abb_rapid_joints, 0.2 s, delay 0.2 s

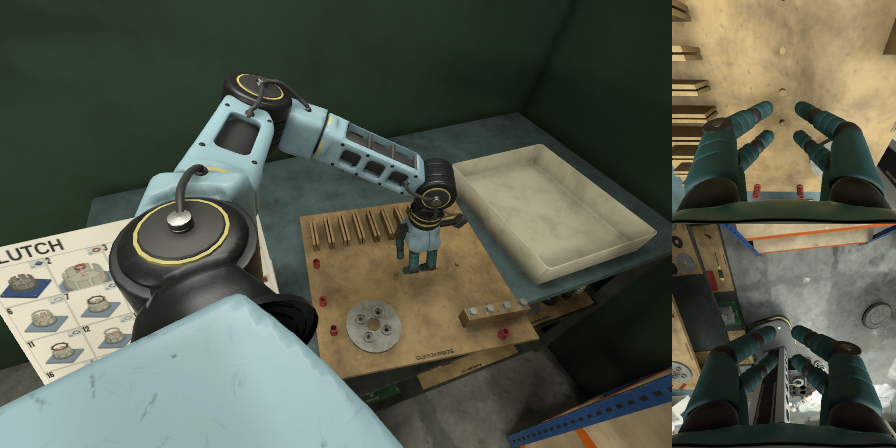R joints 92 64 -81 113 -85 100 -23, 434 -259 273, 0 0 -100, -30 -96 0, 15, tips 19 -16 131, 19 15 131, -19 16 131, -19 -16 131. L joints 84 66 -108 103 -99 67 -71, 442 318 67, 0 0 -100, -36 -93 0, 22, tips 19 19 131, 19 -19 131, -19 -19 131, -19 19 131. Torso joints 743. Base. Head 58 49. Camera 94 67 640, 34 56 -75, 85 -52 0
T_ROB_R: MoveAbsJ [92.4,63.9,-81.1,113.2,-85.0,99.5,-22.9], vmax, fine, tool0;
T_ROB_R: g_MoveTo 14.7;
T_ROB_R: Set_thumb [18.6,-15.6,130.6];
T_ROB_R: Set_index [18.6,15.4,131.0];
T_ROB_R: Set_middle [-18.6,15.8,130.7];
T_ROB_R: Set_ring [-18.6,-15.6,130.7];
T_ROB_L: MoveAbsJ [83.7,65.9,-107.8,103.4,-98.6,67.4,-71.3], vmax, fine, tool0;
T_ROB_L: g_MoveTo 21.5;
T_ROB_L: Set_thumb [18.7,18.6,131.2];
T_ROB_L: Set_index [18.6,-19.1,131.3];
T_ROB_L: Set_middle [-18.6,-19.2,131.2];
T_ROB_L: Set_ring [-18.6,18.9,131.2];
Set_torso [742.7];
Set_base [0.0,0.0,0.0];
Set_head [58.5,48.7];

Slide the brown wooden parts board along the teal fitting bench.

T_ROB_R: Set_thumb [18.6,-15.6,130.4];
T_ROB_R: Set_index [18.6,15.2,130.9];
T_ROB_R: Set_ring [-18.6,-15.3,130.3];
T_ROB_L: MoveAbsJ [83.4,65.9,-107.9,103.1,-98.7,67.0,-71.6], vmax, fine, tool0;
T_ROB_L: g_MoveTo 21.6;
T_ROB_L: Set_thumb [18.7,18.8,131.3];
T_ROB_L: Set_index [18.6,-19.6,131.5];
T_ROB_L: Set_middle [-18.6,-19.4,131.4];
T_ROB_L: Set_ring [-18.6,18.5,130.9];
Set_head [58.4,48.7];
